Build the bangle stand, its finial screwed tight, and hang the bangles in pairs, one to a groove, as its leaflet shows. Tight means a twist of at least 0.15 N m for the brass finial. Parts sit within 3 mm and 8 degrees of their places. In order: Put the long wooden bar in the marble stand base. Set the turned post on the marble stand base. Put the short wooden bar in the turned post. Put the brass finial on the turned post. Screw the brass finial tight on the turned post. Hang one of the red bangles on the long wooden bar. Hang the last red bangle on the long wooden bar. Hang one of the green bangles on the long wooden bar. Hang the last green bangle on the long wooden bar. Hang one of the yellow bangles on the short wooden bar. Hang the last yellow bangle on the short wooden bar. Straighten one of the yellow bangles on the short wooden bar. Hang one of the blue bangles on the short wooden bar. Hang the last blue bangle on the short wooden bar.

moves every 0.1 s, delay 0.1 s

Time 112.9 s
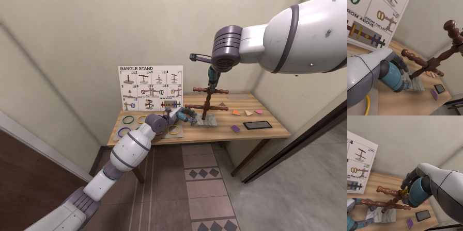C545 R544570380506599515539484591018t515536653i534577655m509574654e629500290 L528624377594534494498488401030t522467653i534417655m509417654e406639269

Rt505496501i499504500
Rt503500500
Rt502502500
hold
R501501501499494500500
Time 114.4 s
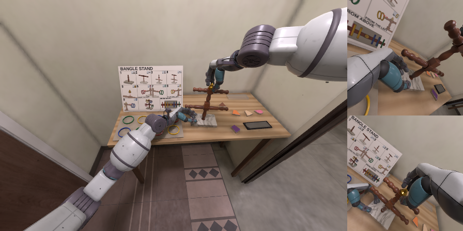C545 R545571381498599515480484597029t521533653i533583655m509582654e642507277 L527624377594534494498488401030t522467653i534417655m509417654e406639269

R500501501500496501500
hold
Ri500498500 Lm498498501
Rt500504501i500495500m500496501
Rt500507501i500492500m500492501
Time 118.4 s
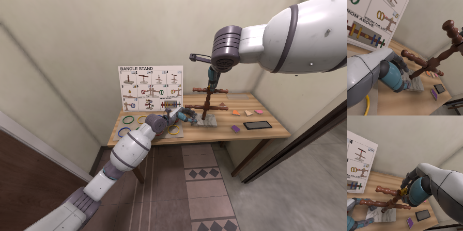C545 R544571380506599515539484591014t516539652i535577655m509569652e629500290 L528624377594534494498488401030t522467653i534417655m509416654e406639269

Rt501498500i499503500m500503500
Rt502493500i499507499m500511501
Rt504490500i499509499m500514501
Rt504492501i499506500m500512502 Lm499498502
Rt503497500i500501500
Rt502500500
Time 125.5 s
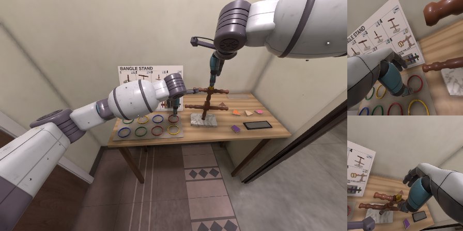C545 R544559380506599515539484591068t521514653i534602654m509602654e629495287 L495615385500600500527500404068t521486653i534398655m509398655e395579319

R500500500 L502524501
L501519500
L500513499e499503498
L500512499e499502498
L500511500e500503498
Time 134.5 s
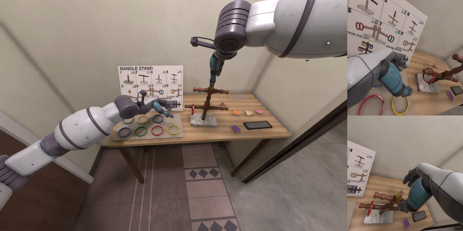C545 R544559380506599514539484591068t521514653i534602654m509602654e629495287 L491611377583556495506483402068t521486653i534398654m509398654e358594281

L492499491506511514500
L492499491506511515500
L492499490506511515500
L492499490506511514500
L492499491506511514500
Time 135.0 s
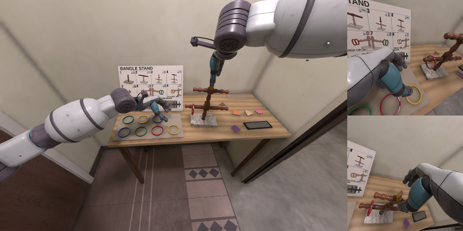C545 R544559380506599514539484591068t521514653i534602654m509602654e629495287 L486611371562577489489494401068t521486653i534398654m509398654e355584284

L493499490506511514500
L493499490507511514500
L493499490507511514500
L493499490506511515500
L493500490506511515500e498486506
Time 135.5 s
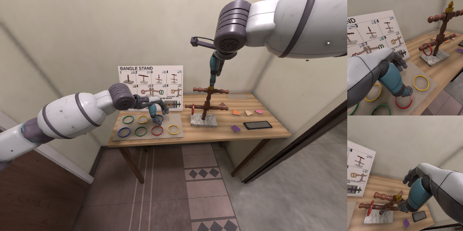C545 R544559380506599514539484591068t521514653i534602654m509602654e629495287 L480611366538592490469502405068t521486653i534398654m509398654e353578287

L493501489506511514500
L492500489506511514500
L493500489506511514500
L493500489506511514500
L495500492505508511500
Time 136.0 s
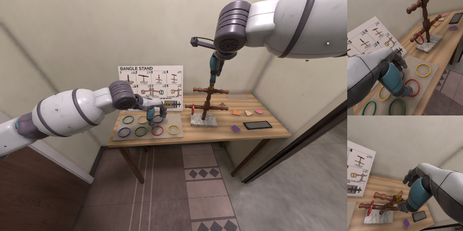C545 R544559380506599514539484591068t521514653i534602654m509602654e629495287 L475612360510599496450502413068t521486653i534398654m509398654e353572289

hold
hold
hold
hold
L500511502
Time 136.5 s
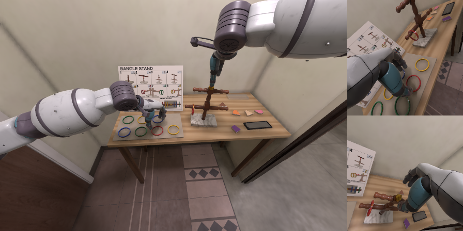C545 R544559380506599514539484591068t521514653i534602654m509602654e629495287 L473612359500600501444501417068t521486653i534398654m509398654e353571290

L500522503
L500526503
L500523503
L499518502
L500514500e500502499
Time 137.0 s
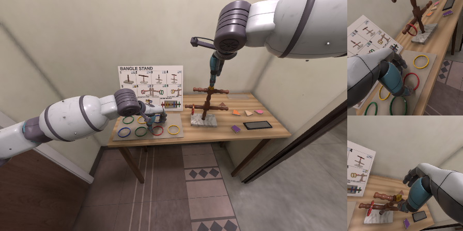C545 R544559380506599514539484591068t521514653i534602654m509602654e629495287 L473622360500600500444500417068t521486653i534398654m509398654e354575289

L500511500
L499510500
L500507500
hold
hold
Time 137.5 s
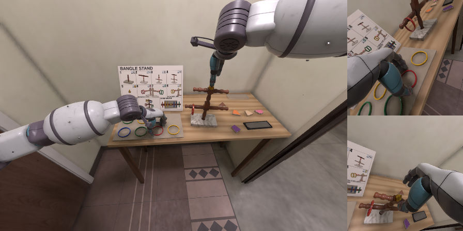C545 R544559380506599515539484591068t521514653i534602654m509602654e629495287 L473627360500600500444500417068t521486653i534398654m509398654e354576288

Lt500499500i500502500m500501500
Li500505500m500505500
Li500509500m500508500
Li500510500m500511500
Li500511500m500511500
Li500511500m500511500
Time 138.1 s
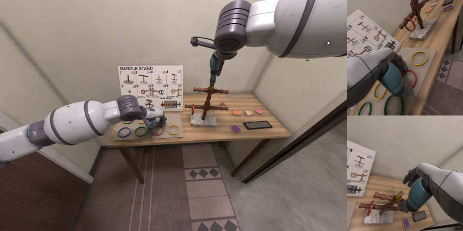C545 R544559380506599515539484591068t521514653i534602654m509602654e629495287 L473627360500600500444500417059t521487653i534408654m509407654e354576288

Lt500494500i500500499m500499500
Lt501490499i500500499m499500499
Lt501489500
Lt501488499i500503500m500503499
Lt500491499i500504500m500504499
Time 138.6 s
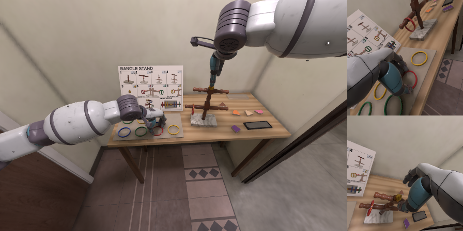C545 R544559380506599515539484591068t521514653i534602654m509602654e629495288 L473627360500600500444500417048t522480653i534412654m509411654e354576288

Lt500490499
Lt501489499i499503500m500505499
Li499503500m500506499
Lt501488499
Lt501487498i500503499
hold
L500500501
L501492502499498498500
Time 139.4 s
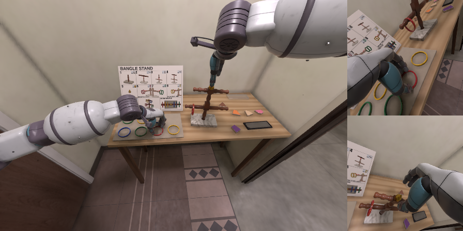C545 R544559380506599515539484591068t521514653i534602654m509602654e629495287 L473627360500600500444500417046t521479653i534414654m509410654e354576288

L503484504497496495500
L505482507496494492500
L506485510495492489500
L507490511493491487500
L508493511493490486500
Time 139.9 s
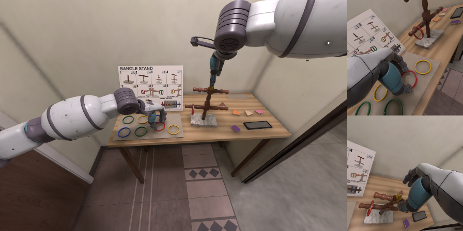C545 R544559380506599515539484591068t521514653i534602654m509602654e629495287 L476620363514599494453501412046t521478653i534414654m509410655e354576289

L508495511494489486500
L508496510494490486500
L508495510494490486500e501506497
L508496509493490486500
L508495510493490486500
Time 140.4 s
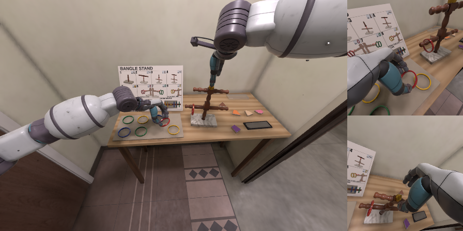C545 R544559380506599515539484591068t521514653i534602654m509602654e629495287 L482616369541590487471499404046t521478653i534414654m509410655e355580287

L508497510493490486500
L508497510494490486500
L508497510494489486500
L508496509494489487500
L508497508494490487500
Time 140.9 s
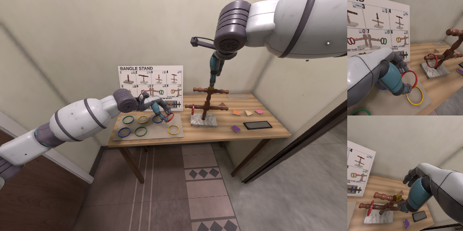C545 R544559380506599514539484591068t521514653i534602654m509602654e629495287 L487614374566574486489491401046t521478653i534414654m509410655e357586285

L509496509494490486500
L509497509493490486500e506513496
L509497510493490486500e507514497
L509497509494490486500e508517496
L509498508494489486500e509519495
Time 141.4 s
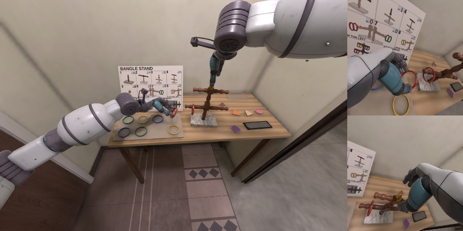C545 R544559380506599514539484591068t521514653i534602654m509602654e629495287 L493611379584553492504479402046t521478653i534414654m509410655e360593284

L509497508494489487500e511520494
L510497508493490487500
L510497508493490486500
L511497508494490486500
L510497508494490488500
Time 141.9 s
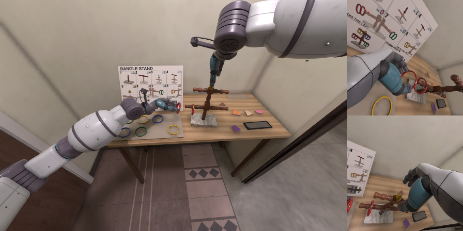C545 R544559380506599515539484591068t521514653i534602654m509602654e629495287 L498608384595530504515464408046t521478653i534414654m509410655e366604281

L506499505496494492500
L502500501
hold
hold
hold
